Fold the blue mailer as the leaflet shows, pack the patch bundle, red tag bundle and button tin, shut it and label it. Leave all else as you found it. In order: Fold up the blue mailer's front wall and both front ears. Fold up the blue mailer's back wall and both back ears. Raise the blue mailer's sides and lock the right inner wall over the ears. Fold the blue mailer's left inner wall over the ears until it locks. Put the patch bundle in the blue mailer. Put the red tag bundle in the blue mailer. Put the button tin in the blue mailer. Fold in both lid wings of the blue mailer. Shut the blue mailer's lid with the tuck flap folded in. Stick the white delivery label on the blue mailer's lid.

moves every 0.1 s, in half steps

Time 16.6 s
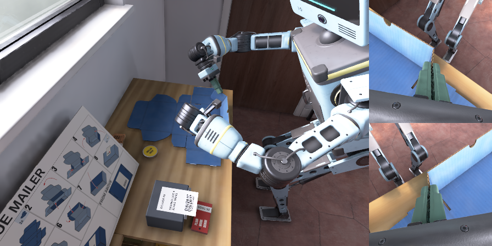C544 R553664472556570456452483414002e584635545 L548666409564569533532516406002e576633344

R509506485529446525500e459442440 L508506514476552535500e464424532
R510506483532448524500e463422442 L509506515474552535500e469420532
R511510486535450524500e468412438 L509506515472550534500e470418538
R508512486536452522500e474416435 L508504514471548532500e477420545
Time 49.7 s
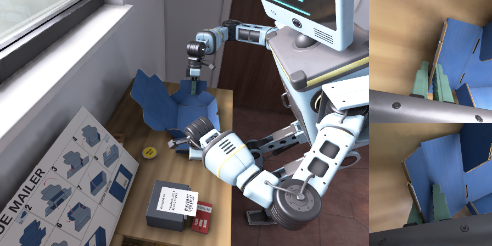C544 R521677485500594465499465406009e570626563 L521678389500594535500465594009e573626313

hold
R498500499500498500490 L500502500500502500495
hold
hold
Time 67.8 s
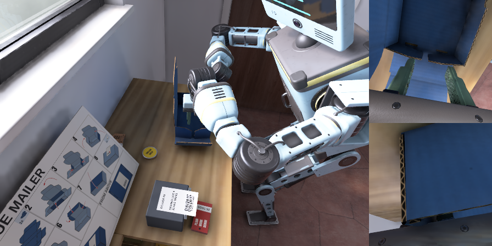C544 R514677468438578499500499400015e555627545 L522657410501599510600499504050e553617337

L517450461513456489497
R495528501 L512474458516446486500
L505490456517442484497e539502444
L503494457518440485500e543502444
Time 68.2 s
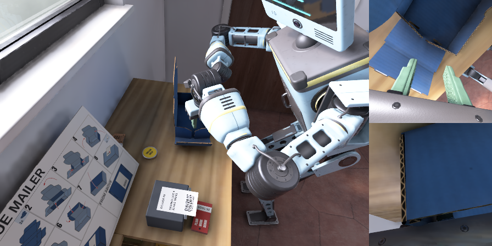C544 R514677468438579499500499400015e555627545 L525651401503597523589487543044e560616326

L501496456518440485497e548506445
L500500453518440483500
L495508450517440480497
L490518447517442480500
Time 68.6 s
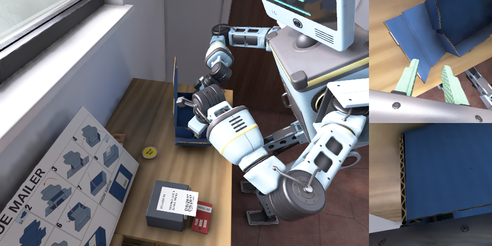C544 R514677468438578499500499400015e555627545 L525652391502593537559469575038e570618314

L483530443516444477497
L477542437517444473500
L475550438519446472497
L473556444519448472500
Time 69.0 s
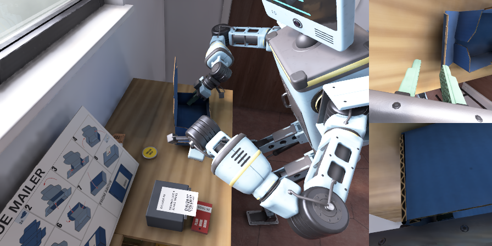C544 R514677468438579499500499400015e555627545 L521661378502587550516451585032e581622307

L480558476518460478497e523518489
L490558524517482492500e503520502
L496546542513496498497
L497524524
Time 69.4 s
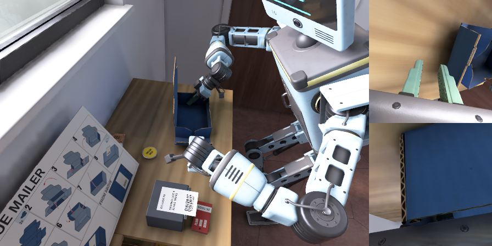C544 R514677468438578499500499400015e555627545 L520671381501581559501441581026e583627306

hold
L497502501
hold
R495530501
R495532501
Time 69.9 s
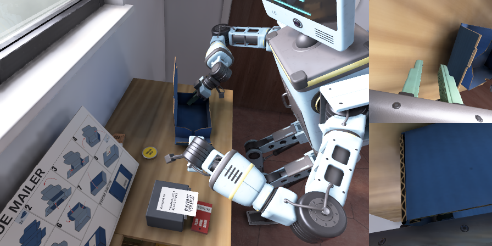C544 R514677468438578499500499400015e555627545 L520671381501581559501441581026e583627307

hold
hold
hold
hold
R493520503 L500482523498498499500
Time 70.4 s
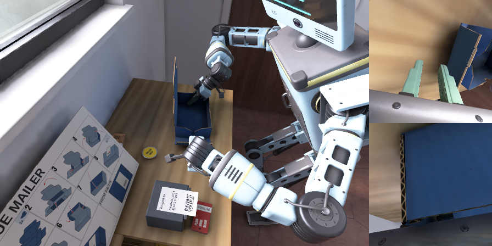C544 R514677468438579499500499400015e555627545 L520671381501581559501441581026e583627307

R492510502502500508500 L504462547496496500504
R492508502 L503454560495498501500
L501460564496500500510
L501474568
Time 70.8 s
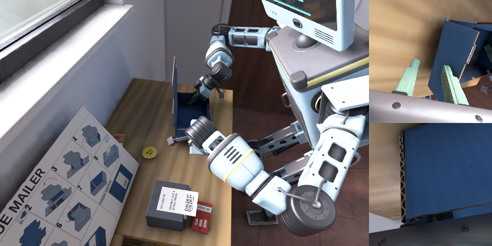C544 R514676468437578499500500400015e555627545 L520663393500583556500444583040e577625310

R493512503501500503500 L499490574500500500509e459498533
L495508574498500508500e460500534
L492518570493500515500
L489520557486498519500
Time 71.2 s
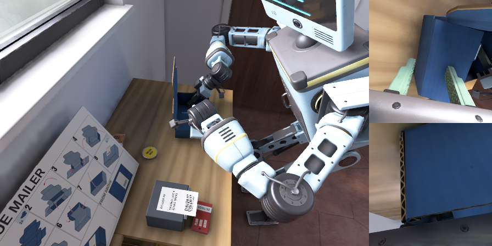C544 R514676468437577499501500400015e555627545 L520663408495584554503446584049e568626318

L487516541478496524500
L488514528474496527500
L489516519471494524503
L489518510469492523500
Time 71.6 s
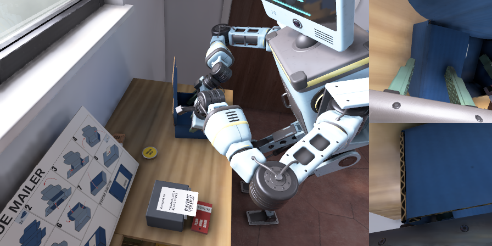C544 R513676468436577499501500400015e555627545 L518665415477590538509463593051e562624325

L491518506470490522500
L492520502470488522500
L491522499470488522492
L492524498471488520500
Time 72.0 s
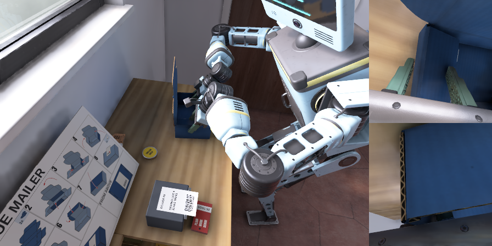C544 R513676468437577499501500400015e555627545 L516668416460590516506485599049e556622333

L493526493473488521488
L492530490482490526500e489508522
L490534489491494527492e500516504
L491528485497498524491e508518491
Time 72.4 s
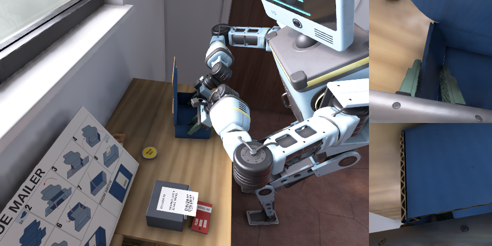C544 R513676468437577499501500400015e555627545 L515674415443582500500500600029e553624338

L493520481498500518500
L495510485499500509500
hold
L495506492498498499471
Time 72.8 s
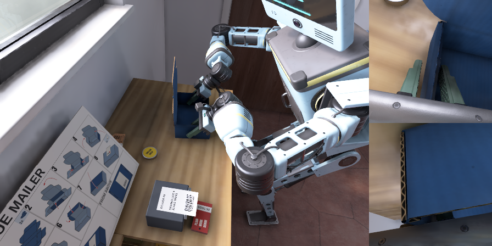C544 R513676468437577499501500400015e555627545 L515676413436576501501499600028e555626336

hold
L495504492
hold
hold
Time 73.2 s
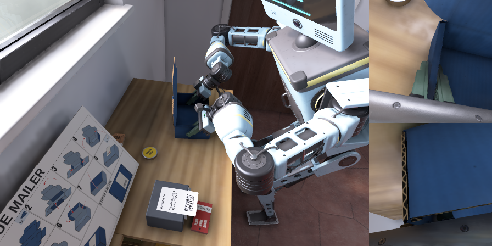C544 R513676468437577500500500400015e555627545 L514676412436577500500500600009e555626336

hold
hold
hold
hold
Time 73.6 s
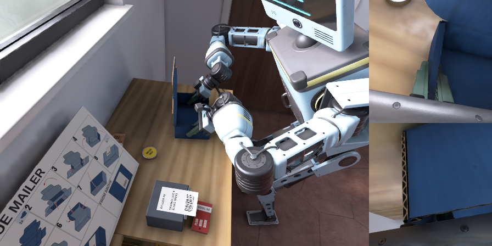C544 R513676468437577500500500400015e555627545 L514676412436577500500500600008e554626336

hold
hold
L497510501500500500507
L497518501
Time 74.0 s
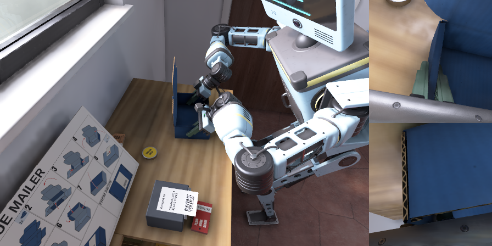C544 R513676468437577500500500400015e555627545 L514676412436577499500501600008e554626336

L497526501
L498532499501500498500
L498532499
L498530499500500496510
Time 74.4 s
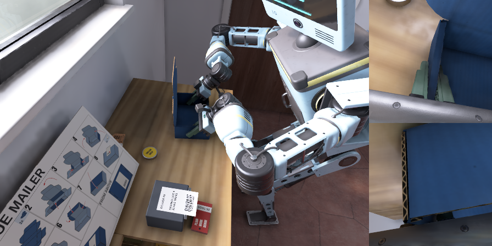C544 R513676468436577500500500400015e555627545 L514677412435576500500500600009e555627336

L498530499500500496506
L496524500
L496528500
L494532499500500504500
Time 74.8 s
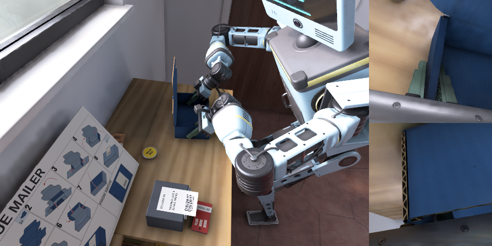C544 R513676468437577500500500400015e555627545 L515678413437578500500499600015e555627336

hold
hold
hold
R511486505501500498510 L497508498499500506509
